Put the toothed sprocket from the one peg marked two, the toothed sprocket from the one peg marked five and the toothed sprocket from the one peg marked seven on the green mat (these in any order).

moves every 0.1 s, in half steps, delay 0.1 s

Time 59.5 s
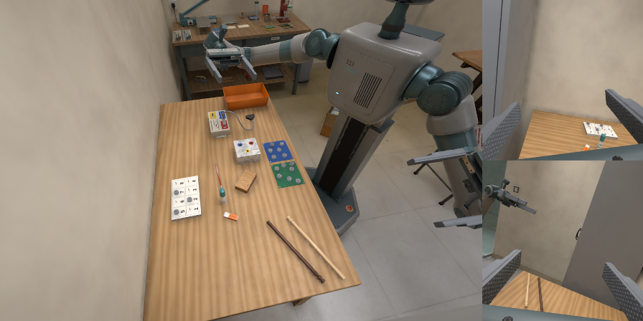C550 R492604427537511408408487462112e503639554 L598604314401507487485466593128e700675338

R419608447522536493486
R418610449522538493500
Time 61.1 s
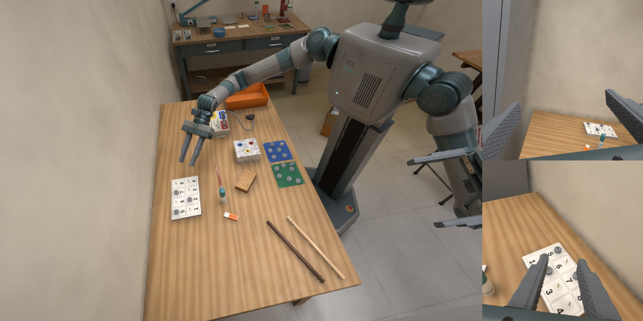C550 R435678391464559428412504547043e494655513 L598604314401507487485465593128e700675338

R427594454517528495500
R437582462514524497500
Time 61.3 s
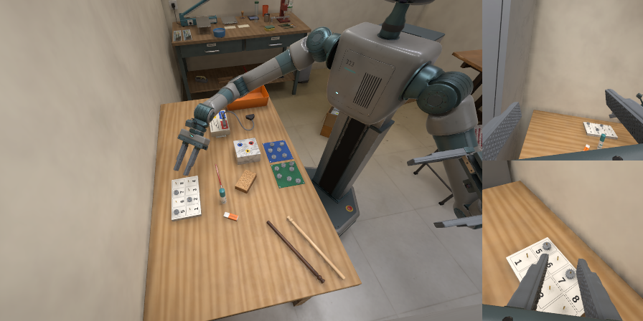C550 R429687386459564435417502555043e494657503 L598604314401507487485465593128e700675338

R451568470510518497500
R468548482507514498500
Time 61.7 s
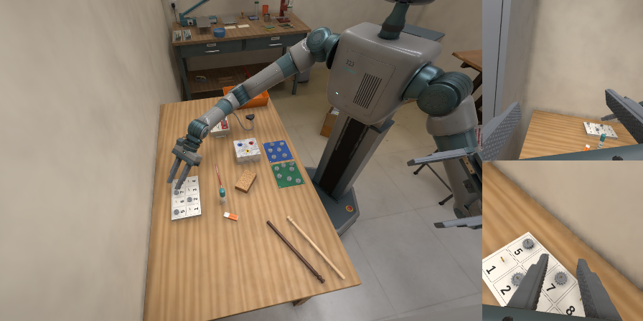C550 R421698381454568443423501563043e495659492 L598604314401507487485465593128e700675338

hold
hold
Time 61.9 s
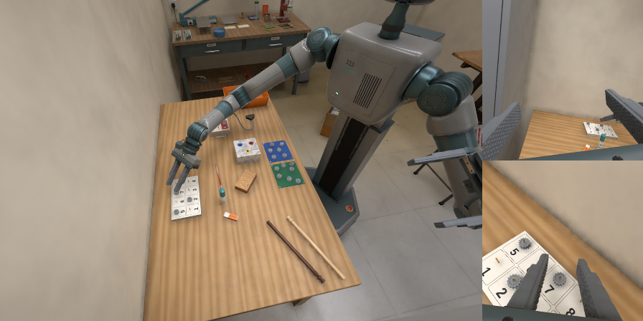C550 R420700381454569444423500564043e495659491 L598604314401507487485465593128e700675338

hold
hold
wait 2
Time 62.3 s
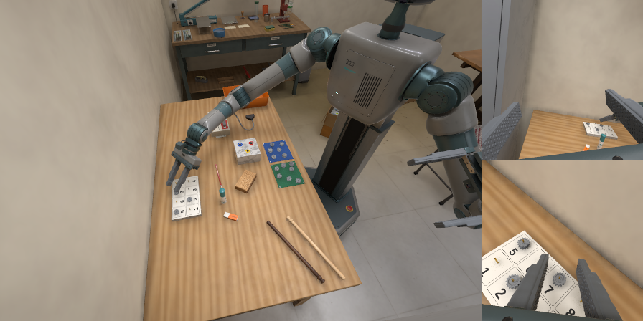C550 R420700381453569444423500564043e495659491 L598604314401507487485465593128e700675338

R501496503
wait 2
R501506503
R503516503500500500497
R503530503
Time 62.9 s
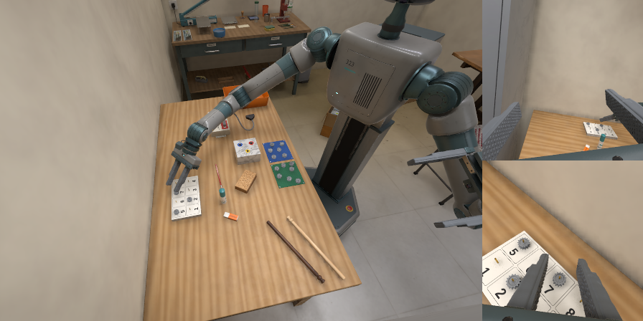C550 R420700381453569444423500564042e495660491 L598604314401507487485465593128e700675338

R503538503
R501538503
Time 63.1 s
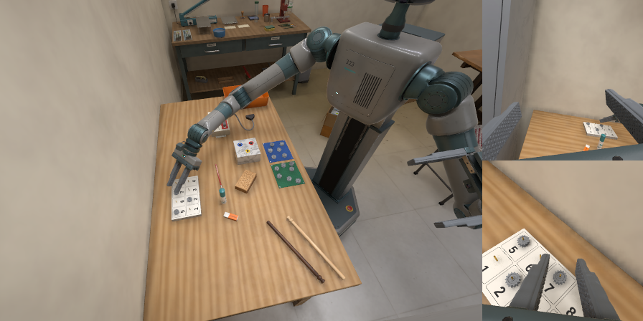C550 R420703381454569444423500564040e496661491 L598604314401507487485465593128e700675338

R501532503500500500497
R501522503
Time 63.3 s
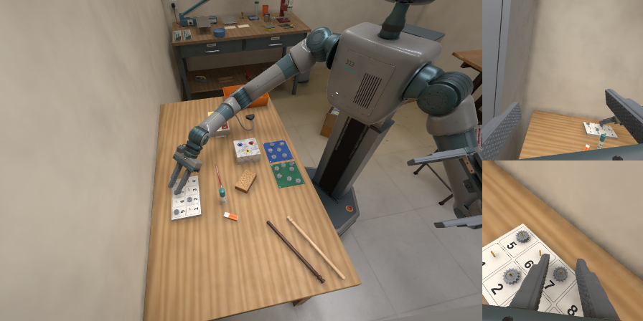C550 R420707381454569444423500564037e497662491 L598604314401507487485465593128e700675338

R501512503
R502506501
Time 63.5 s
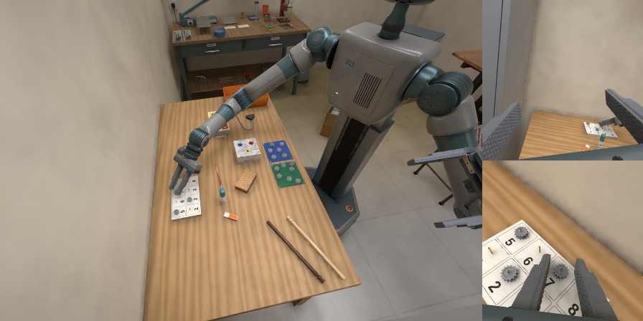C550 R420709381454569444423500564037e497662491 L598604314401507487485465593128e700675338

hold
hold
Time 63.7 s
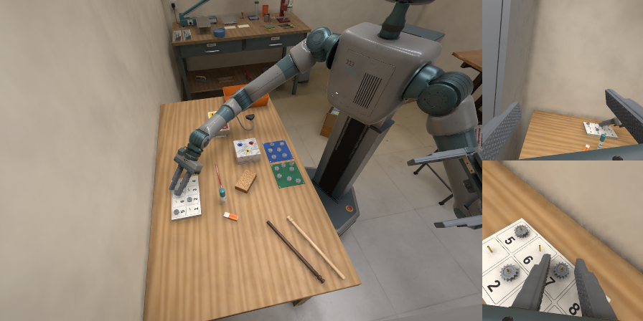C550 R420709381454569444423500564037e497662490 L598604314401507487485465593128e700675338

R501498503499502502482
hold
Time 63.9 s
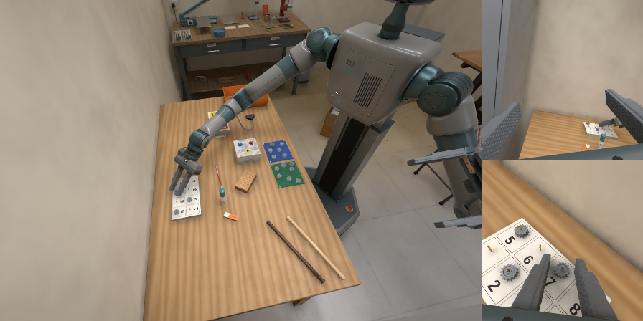C550 R420709381454569444423500564036e497662490 L598604314401507487485465593128e700675338

R501498503500500500500
hold
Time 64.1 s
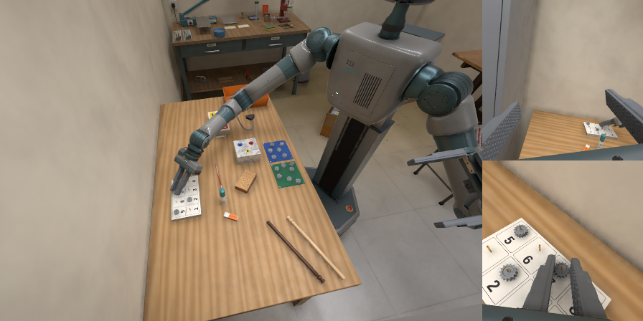C550 R420709381453568444424500565023e498663490 L598604314401507487485465593128e700675338

R501496503500500500496
R501492503
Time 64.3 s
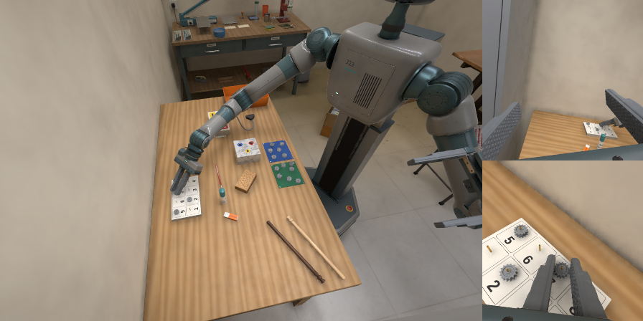C550 R420709381453569444423500564023e497662490 L598604314401507487485465593128e700675338

R501484503
R501472503
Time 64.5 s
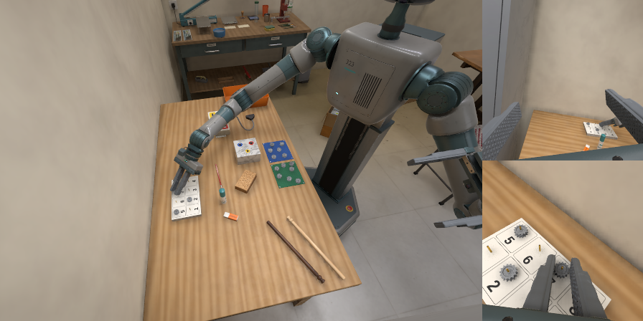C550 R420709381453569444424500565023e497663491 L598604314401507487485465593128e700675338

R501460503
R499458502
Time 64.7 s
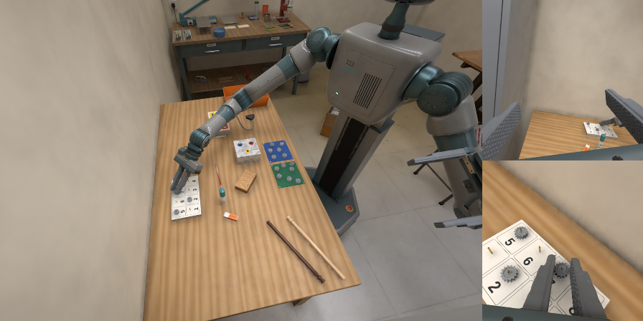C550 R420707381453568445424500565023e497662491 L598604314401507487485465593128e700675338

R501464503
R502478501
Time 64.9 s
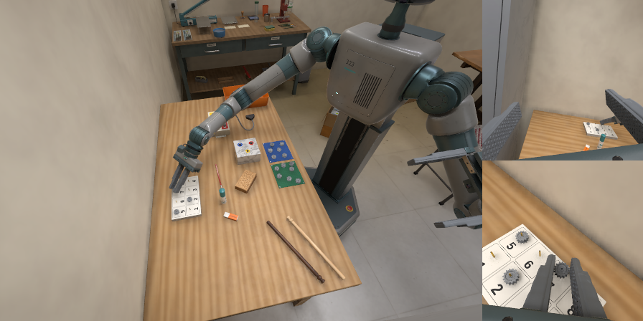C550 R420703381453569445424500565023e496661491 L598604314401507487485465593128e700675338

hold
hold
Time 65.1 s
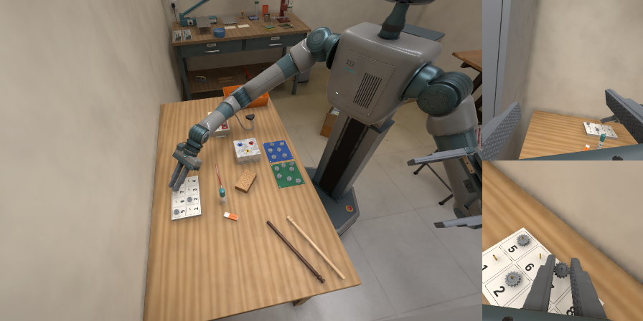C550 R420702381453569445424500565023e496660492 L598604314401507487485465593128e700675338

R499496502
hold
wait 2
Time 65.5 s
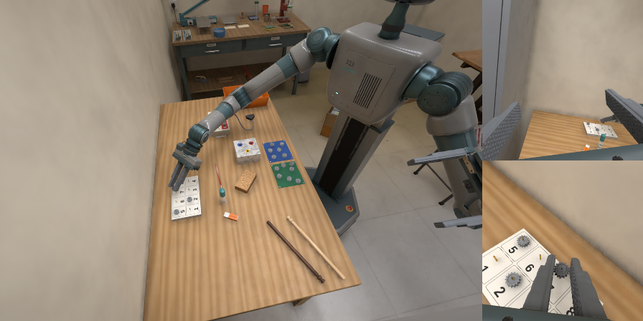C550 R420701381453568444424500565023e496660491 L598604314401507487485465593128e700675338

R511494506500498500500
R523490513500496500500
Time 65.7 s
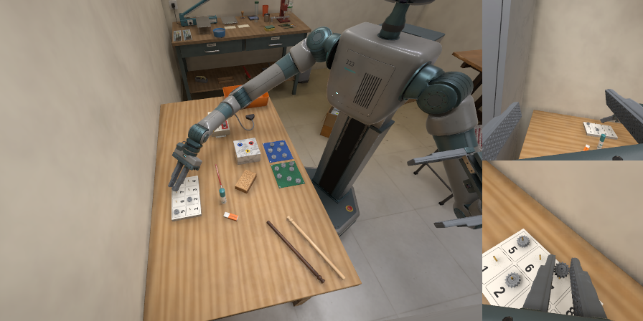C550 R420701381453569444424500564023e496660492 L598604314401507487485465593128e700675338

R547482523500492500500
R569476532500488500500
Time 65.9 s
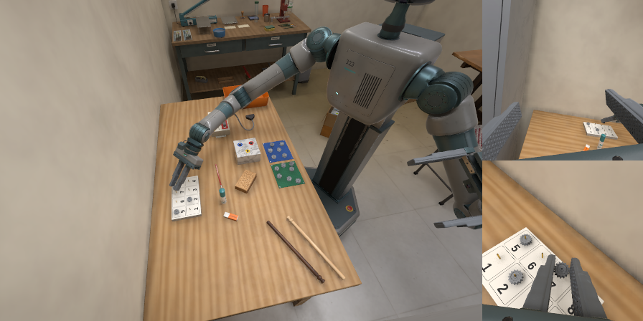C550 R423700382454569444423500563023e496661495 L598604314401507487485465593128e700675338

R596472539501482498500
R614472544501476498500
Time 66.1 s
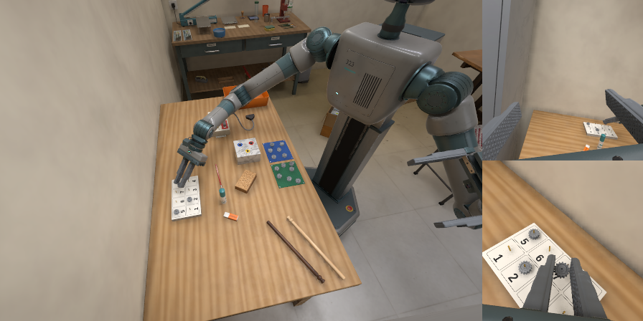C550 R431698385456568442420499560023e496661501 L598604314401507487485465593128e700675338

R626476546501472498500
R634480542501470498500
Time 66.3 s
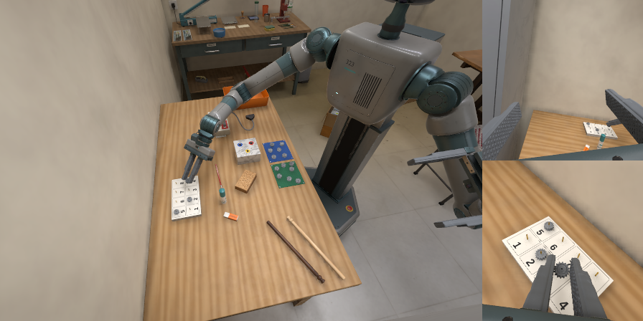C550 R441696389461569439416499554023e497661509 L598604314401507487485465593128e700675338

R638486537501468498500
R640492532501466498500e511488570
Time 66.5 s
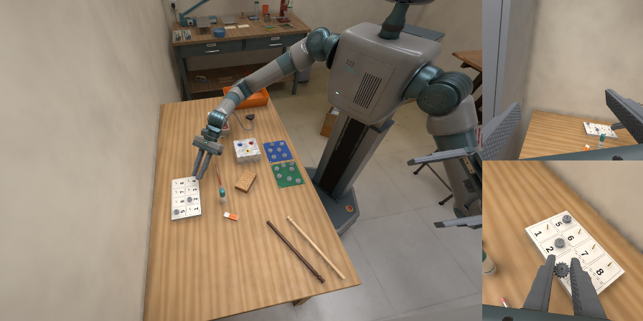C550 R452694393466569436411499546023e499661516 L598604314401507487485465593128e700675338

R642498526501464498500e509488563
R643502522503462499500
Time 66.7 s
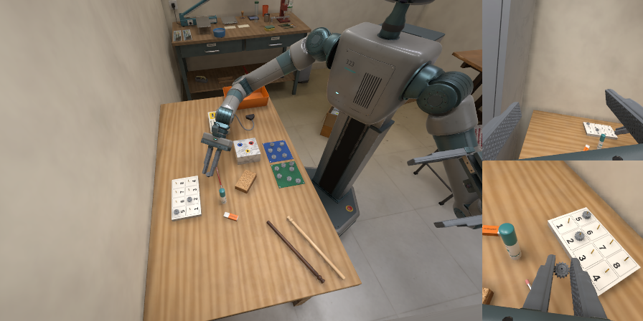C550 R464694395472569433407499537023e500660522 L598604314401507487485465593128e700675338

R646506521503462499500
R644506518503462499500
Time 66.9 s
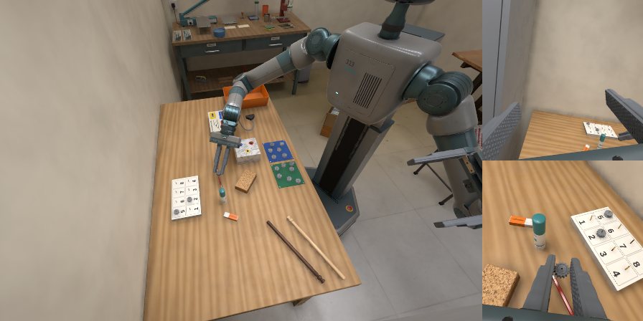C550 R476694397480570431404499527023e501660526 L598604314401507487485465593128e700675338

R645508517501462498500
R646508515501460498500
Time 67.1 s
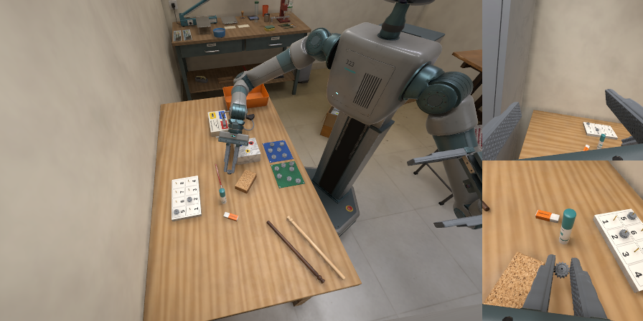C550 R488695398487570430401499516023e502660529 L598604314401507487485465593128e700675338

R646508515501460498500
R646506515503462499500e505500510
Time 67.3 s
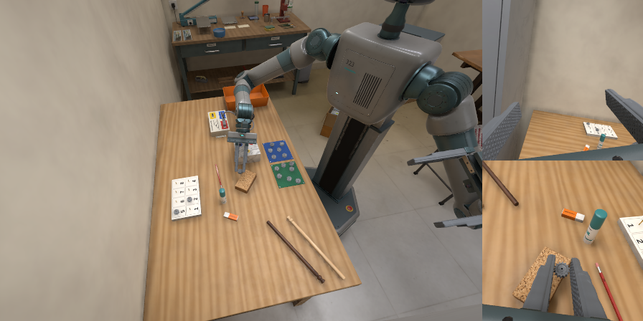C550 R501696399496570429400499505023e503660531 L598604314401507487485465593128e700675338

R646506515503462499500
R645504517501464498500
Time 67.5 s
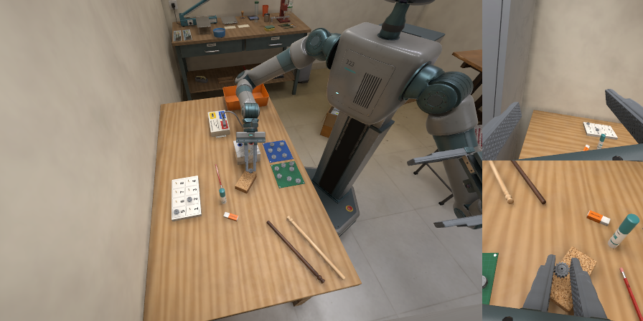C550 R513696401503571429400499494023e504660532 L598604314401507487485466593128e700675338

R645504517501464498500
R644502518501466498500
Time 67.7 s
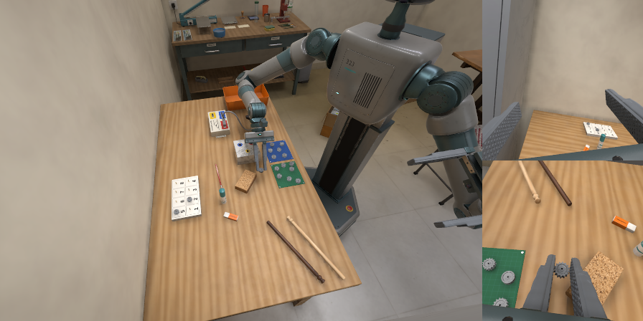C550 R525697402511571430401499484023e505662532 L598604314401507487485465593128e700675338

R644504520503466499500
R641504521503468499500e513528477
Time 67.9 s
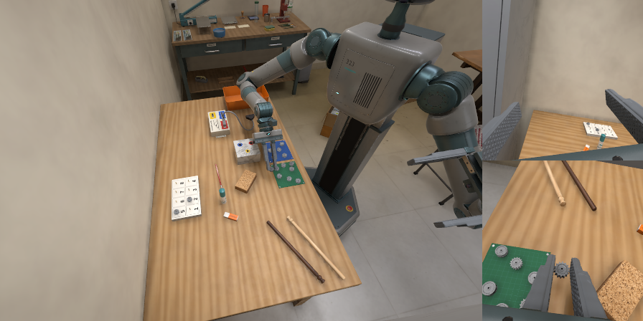C550 R537697403518571432403499474023e506664530 L598604314401507487485465593128e700675338

R634508523503472499500e517532476
R625512524501476498500e523534478
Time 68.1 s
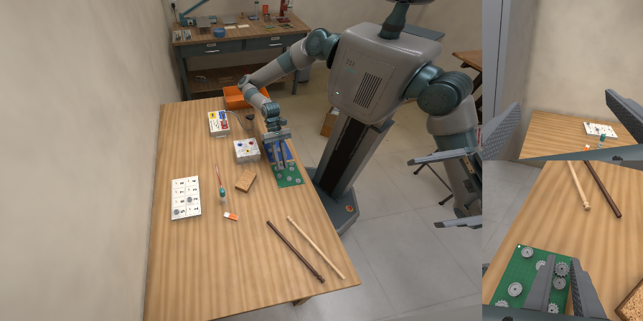C550 R549698405523572434406499466023e507667528 L598604314401507487485465593128e700675338

R605520521500480500500
R579528518500484500500
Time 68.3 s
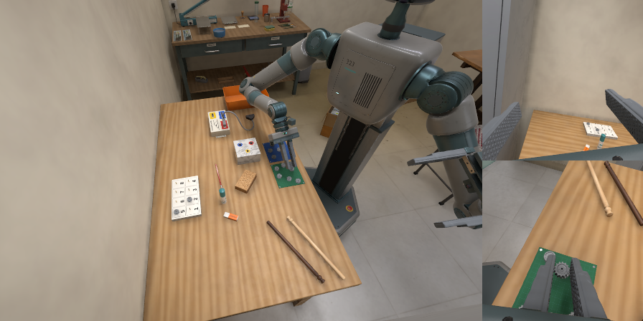C550 R559699407528572436408500460023e510670527 L598604314401507487485465593128e700675338

R549530511500490500500
R524526509501494498500
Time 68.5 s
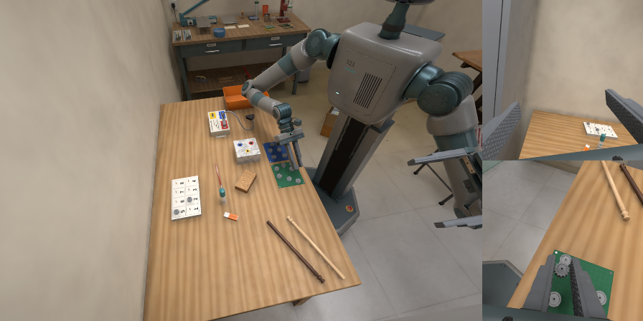C550 R564702408530572437410500456023e512673527 L598604314401507487485465593128e700675338

R509516503
hold
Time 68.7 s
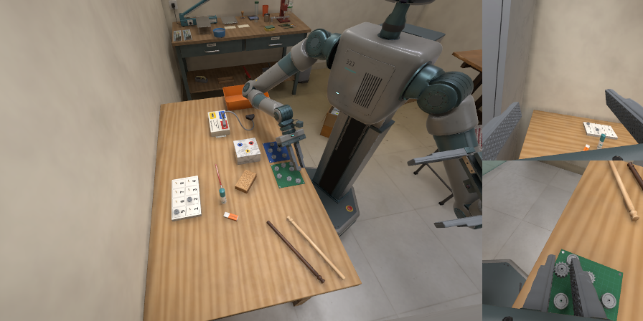C550 R565704408531572438410500456023e513673527 L598604314401507487485465593128e700675338

hold
hold
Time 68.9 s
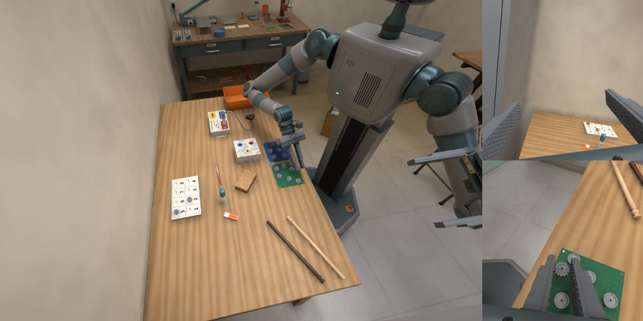C550 R565704408531572438410500455023e513673527 L598604314401507487485465593128e700675338

R499506502
R498516499
R498528499
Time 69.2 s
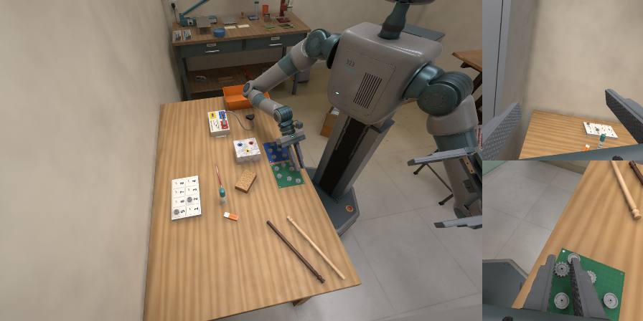C550 R565705408531572438410500455023e513673528 L598604314401507487485465593128e700675338

R498536499
R500534500
